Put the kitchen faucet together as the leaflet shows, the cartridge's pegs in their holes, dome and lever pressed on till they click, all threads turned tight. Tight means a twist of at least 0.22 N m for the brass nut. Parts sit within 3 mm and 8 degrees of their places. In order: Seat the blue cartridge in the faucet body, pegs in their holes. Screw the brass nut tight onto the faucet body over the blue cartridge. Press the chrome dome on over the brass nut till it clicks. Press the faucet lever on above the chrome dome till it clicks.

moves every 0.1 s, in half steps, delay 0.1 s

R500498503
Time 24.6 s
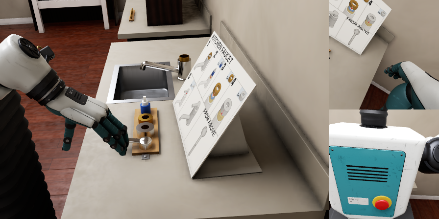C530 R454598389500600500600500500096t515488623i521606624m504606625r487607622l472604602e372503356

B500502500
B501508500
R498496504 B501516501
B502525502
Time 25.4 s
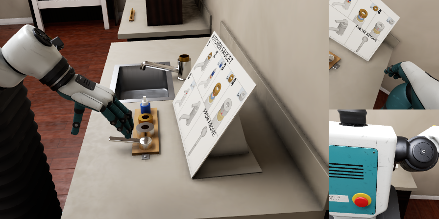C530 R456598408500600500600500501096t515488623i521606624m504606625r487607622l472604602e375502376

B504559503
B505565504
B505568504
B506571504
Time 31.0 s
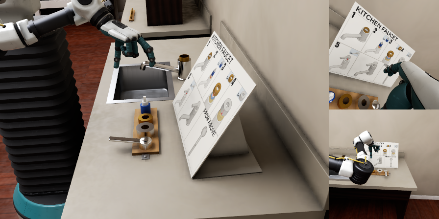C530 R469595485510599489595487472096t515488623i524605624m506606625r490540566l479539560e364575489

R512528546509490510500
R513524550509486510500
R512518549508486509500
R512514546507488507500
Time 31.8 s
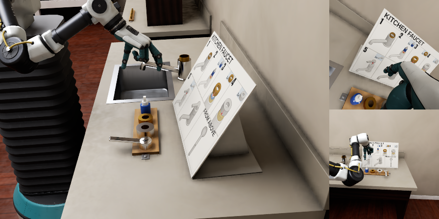C530 R472603501500600500599500485096t515488623i524605624m506606625r490540566l479539560e376590504

R501498510500498500500
hold
hold
hold
hold
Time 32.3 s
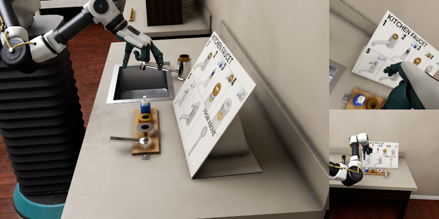C530 R473603502500600500599500486096t515488623i524605624m506606625r490540566l479539560e377591505

R498496504
R497494506
hold
R498494504
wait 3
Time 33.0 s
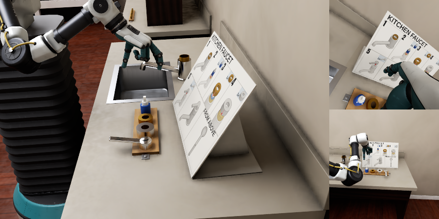C530 R473603502500600500599500486096t515488623i524605624m506606625r490540566l479539560e377591505

R499500501
R499512501e499510496
R497530503e497528494
R498550504e497546494
R500558503e496552493
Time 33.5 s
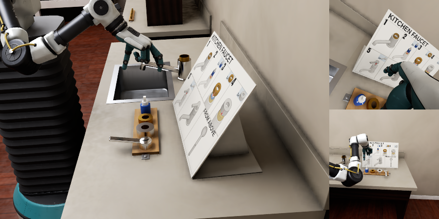C530 R472607502500600500599500486096t515488623i524605624m506606625r490540566l479539560e376595505

R501556501500500500500e498548491
R499548501e496544490
R497542503e498540489
R497538503e498538486
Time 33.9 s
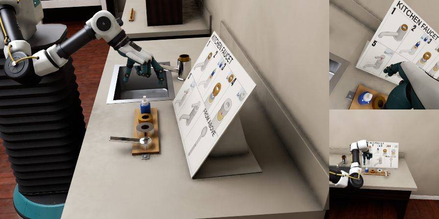C530 R473618502500600500599500486096t515488623i524605624m506606625r490540566l479539560e376605503

R499532501e499536484
R499516501e501522483
hold
hold
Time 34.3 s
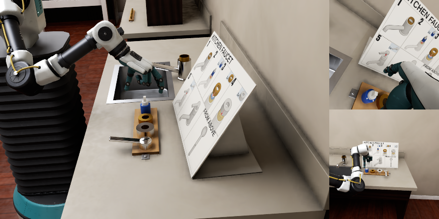C530 R472624502500600500599500486096t515488623i524605624m506606625r490540566l479539560e376610501

hold
hold
hold
R500518503t500508501i500489501m500492500
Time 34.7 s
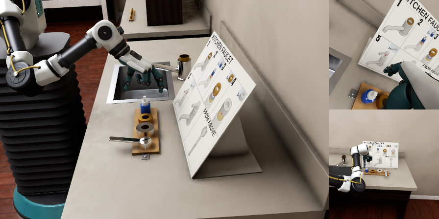C530 R472623502500600500599500486096t515488623i524605624m506606625r490540566l479539560e376610501

R500538500t500512501i500485501m500488500
R499550501t500513501i500487500m500488500
R499546501t500512500i500489500m500488500
R500540503t500513500i500488500m500488500
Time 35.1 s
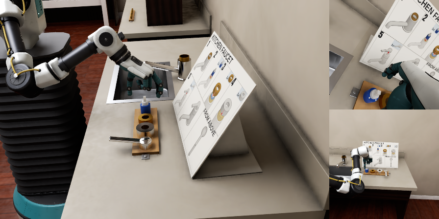C530 R473630502500600500599500486076t515501624i524590625m506594625r490540566l479539560e374613503

R499534501t500513500i500488500m500488500
R499520501t500512500i500489500m500488500
Rt500510500i500495500m500489500
Rt500502500i500496500m500495500
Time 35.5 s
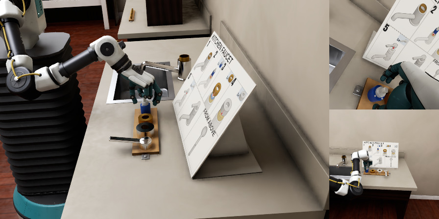C530 R473636502500600500599500486046t515516624i524576625m506579625r490540566l479539560e373615505

Rt500502500i500495500m500495500
Rt500503500i500495500m500495500
Ri500495500m500495500
Rt500505500i500495500m500495500
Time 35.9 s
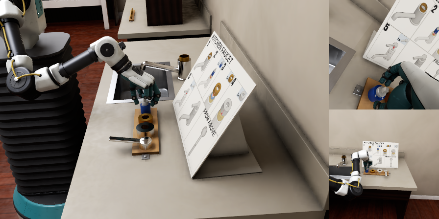C530 R473636502500600500599500486036t515520624i524570625m506571625r490540566l479539560e373615505

Rt500505500i500495500m500495500
Rt500505500i500495500m500495500
Rt500505500i500495500m500495500
Rt500505500i500494500m500495500
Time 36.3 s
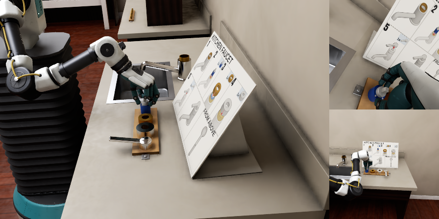C530 R473636502500600500599500486025t515525625i524564626m506565625r490540566l479539560e373615505

Rt500505500i500494500m500497500
Rt500503500i500494500m500500499
Rt500502499i500497499m500498499
Rt500508498i499496498m500494498r500500499l500500499
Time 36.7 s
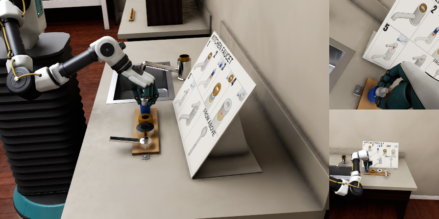C530 R473636502500600500599500486020t515528625i524560626m506564626r490540566l479539560e373615505

Rt501515496i498493497m500491497r500500497l500500497
Rt502519494i498491497m500489496
Rr500500497l501500497
R497494503i498490497r500500497l501501498
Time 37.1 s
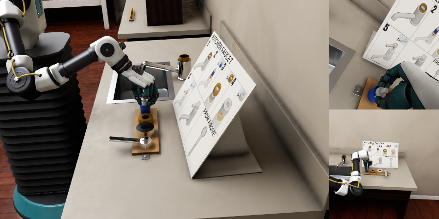C530 R473636502500600500599500486018t515529624i524560626m506564626r490540564l479539557e373615505

R497486503t501517495l501501498
R497474503t501516495r500500497l500500498
R497460503
R500446503r500501497l500500498
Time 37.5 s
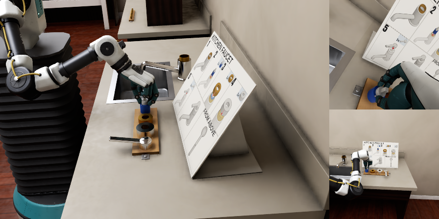C530 R473634502500600500599500486018t515530624i524560626m506564626r490540561l479540555e373614504

R500436503
R500440503r500501497l500501498
R499454501
R499474501
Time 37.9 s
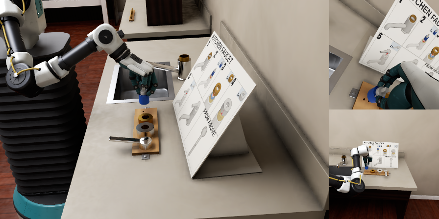C530 R473624502500600500599500486018t515529624i524560626m506564626r490541558l478541552e376610501

Ri498490496r500501499l500501499
hold
hold
R506484516t502517495r499502499
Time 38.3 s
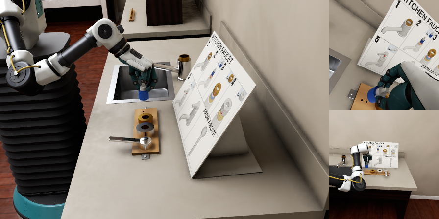C530 R473622502500600500599500486018t515529624i524560626m506564626r490542556l478542551e376609501

R515474535
R531468564
R543472583
R550472600
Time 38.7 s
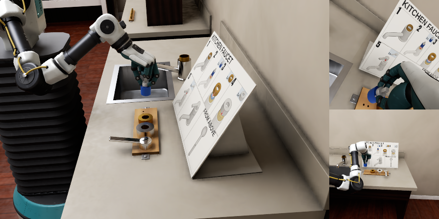C530 R476618509500600500599500486015t515530624i524559625m506561625r489543556l478542551e389616515

R552472604500502500500
R553472606
R552472604
R552470604
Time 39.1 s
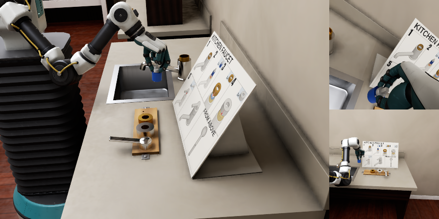C530 R487614529500600501599500485015t515530624i524559625m506560625r489543556l478542551e405617542

R550472603
R553472606t504517495i498490497m500493497
R552476604
R553478606
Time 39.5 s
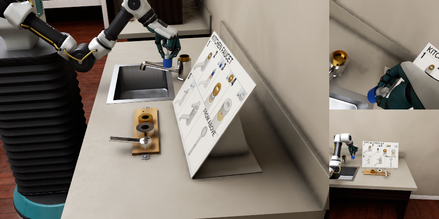C530 R497609548500600500599500485015t515530624i524559625m507560625r489543556l478542551e415611563

R552484604500502497500
R550488603499502496500
R545492594499500496500
R536494575499500496500
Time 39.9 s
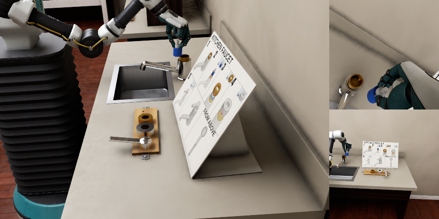C530 R507607567501600500599499484015t516530624i524559626m507560625r489543556l478542551e418603578

R524496554
R511496527500500497500
R502496511
hold
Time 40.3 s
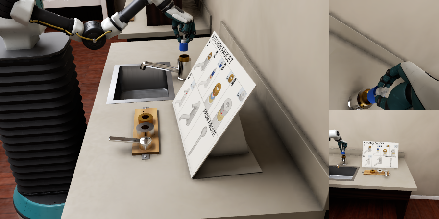C530 R512607576502600500599498485015t516530624i524559626m507560625r489543556l478542551e419600582

hold
hold
R497508503500494497500t501517495m499494498
R496520501500488494500
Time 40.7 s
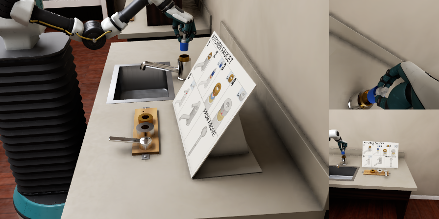C530 R512607576503600500599497486015t516530624i524559626m507560625r489543556l478542551e418601582

R496530501500486494500
R497530500500488494500
R496528501500492497500
R497526503
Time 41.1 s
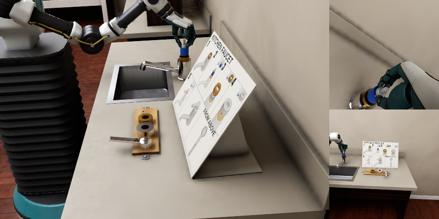C530 R511613576506600500600494494015t515530624i524559626m506561625r489543556l478542551e416606581

R496526504
R497528503
R496526501
hold
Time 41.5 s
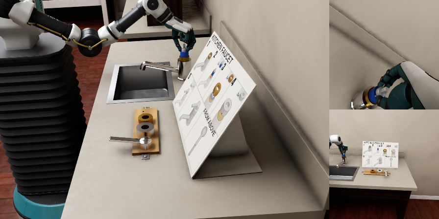C530 R511617576507600500600493494015t515530624i524559626m506561625r489543556l478542551e414608581

hold
R497508503
hold
R497512503
R497524503
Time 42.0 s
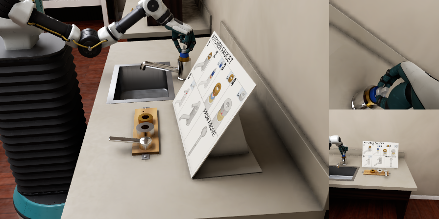C530 R511618576507600500600493494015t515530624i524559626m506560625r489543556l478542551e414608581

R496534501
R494540503
R494534503
hold
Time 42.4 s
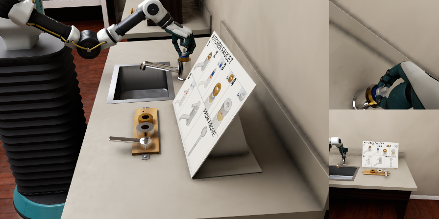C530 R511621576508600501600492494015t515531624i524560626m506561625r489543556l478542551e413610581

Ri498491497m500493497
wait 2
R496510501
R496498501t501512497i499493498m500494498
R499494501t500504499i500497499m500498499
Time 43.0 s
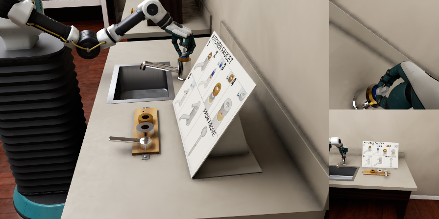C530 R511621576507600501600493494015t515531624i524560626m506561625r489543556l478542551e413609581

R497494503499500501500t500499500i500501500m500501500
Rt500497500i500503500m500503500
Rt500496500i499505500m500505500
Rt500491500i500512500m500510500r500498504l501498503
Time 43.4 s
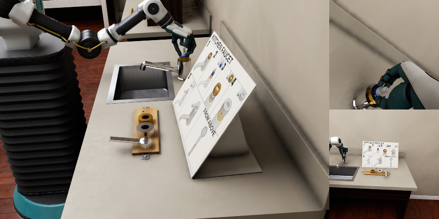C530 R511621576506600500600494494021t515527624i524563626m506564625r489543556l478542551e413609581

Rt500495500i500510499r500499503l500499502
Ri500505500m500505500r500498507l501498505
Rr500499504
Ri500499500r500500504
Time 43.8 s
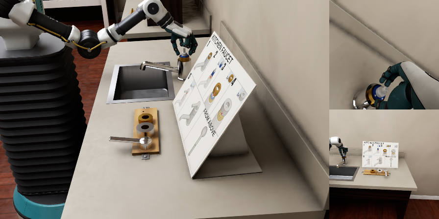C530 R511621576506600500600494494035t515522624i524572626m506572625r490541562l478539556e413609581

Rr500500502l500500502
Rr500500502
Rr500500502l500500502
Rr500500502
hold
Rr500499501l501500501
R497484500
R497464500
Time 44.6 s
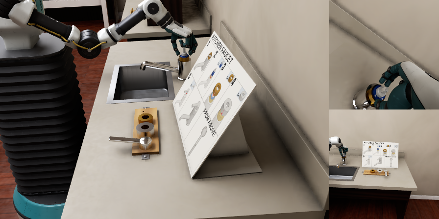C530 R511621576506600500600494494034t515522624i524571625m506572625r490541566l479539559e413609581

R492444485500496500500t500488500i500512500m500512500
R482438462500490503500t500486500i500514500m500513500
R469450431498482504500m500511500
R459472407500478506500
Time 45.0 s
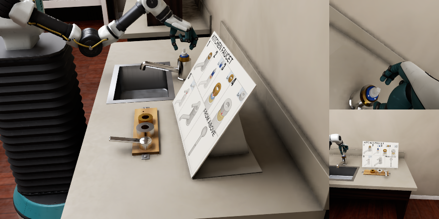C530 R509611572505600500600495498056t515512624i524583625m506583626r490540566l479539560e416607576

R453494394500474506500
R452504390500474506500
R450510391500472506500
R453514394498472504500
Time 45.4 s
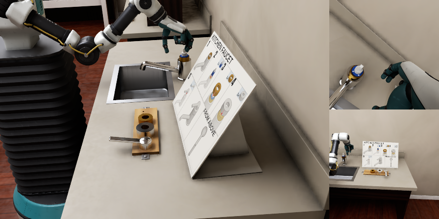C530 R501611552502600500599498514062t515508624i524585625m506585626r490540566l479539560e414611554

R451520396500474503500
R453526394501474501500
R453530394501474501500
R453530397500474500500
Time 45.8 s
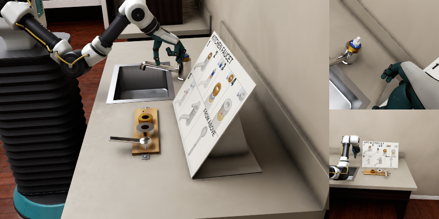C530 R492615531500600500595500532062t515508624i524585625m506585626r490540566l479539560e404612529

R453530397500474500500
R453530397500474500500
R453530397500474500500
R454530399501474499500
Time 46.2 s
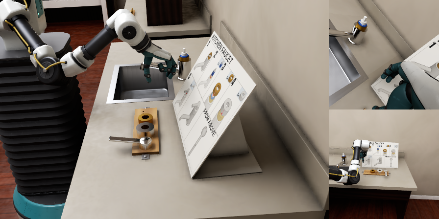C530 R484622511500600500588500548062t515508624i524585625m506585626r490540566l479539560e392607508

R455530400501474499500
R456532404501476499500
R464532422500480500500
R474532448500488500500
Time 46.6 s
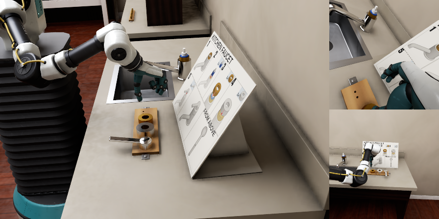C530 R476628492500600500579499561062t515508624i524585625m506585626r490540566l479539560e384599497

R486526475500494500500
hold
hold
R497496503
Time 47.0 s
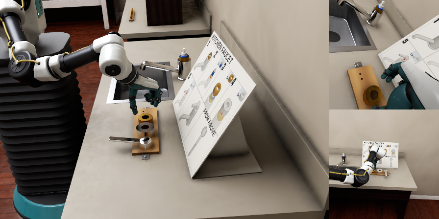C530 R473633487500600501576499564062t515508624i524585625m506585626r490540566l479539560e383599497

hold
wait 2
R499512501499500501500
R499528501
R499540501
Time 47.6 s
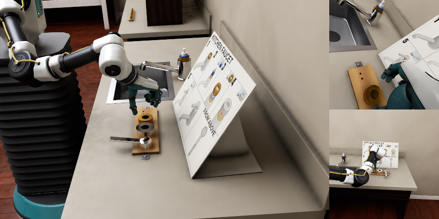C530 R473635487500600500576500564062t515508624i524585625m506585626r490540566l479539560e384600498

R499540501
R497536503
R497528503
R497514503
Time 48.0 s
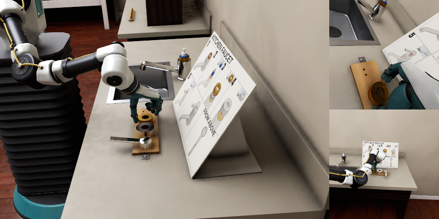C530 R473643487499600500576500564062t515508624i524585625m506585626r490540566l479539560e384603499

hold
hold
Rt500507500i500495500m500495500
hold
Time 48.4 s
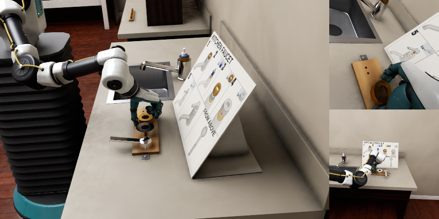C530 R473644487500600500576500564060t515510624i524584625m506584626r490540566l479539560e384603500

Ri500495500m500495500
Rt500504500i500495500m500495500
Rt500504500i500495500m500495500
Ri500495500m500495500
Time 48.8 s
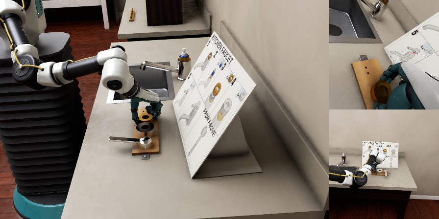C530 R473644487500600500576500564047t515516624i524577625m506578626r490540566l479539560e384603500

Rt500499500i500498500m500495500
Rt500504499m500498499
Rt501514498i499495499m500495498r500500497l500500498
Rt502522496i499491498m500492497
Rt502522496i499490498m500491497r500500497l501500497
R497490503t501522496i499488498m500489497r500500497l501501497
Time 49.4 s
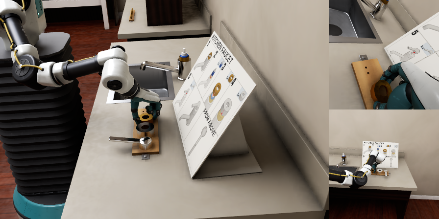C530 R473644487500600500576500564043t515518624i524576625m506576625r490540564l479539558e384603500

R497484503
R499472501r500500497l500500498
R499462501r500500497l500500498
R499446501
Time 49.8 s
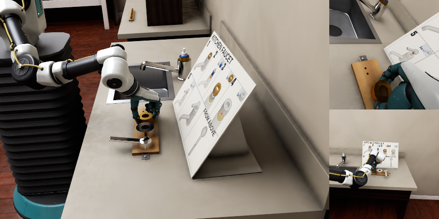C530 R473641487500600500576500564042t515518624i524575625m506575625r490540561l479540555e384602499

R496438501t502521495r500501497l500501498
R497440503
R497454503
R497472503r500501499l500501498
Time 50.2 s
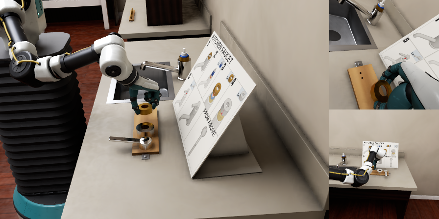C530 R473632487500600500576500564042t515518624i525575625m506575625r490541557l478541552e384598497

R499486501
hold
Rt503521495r500501499
hold
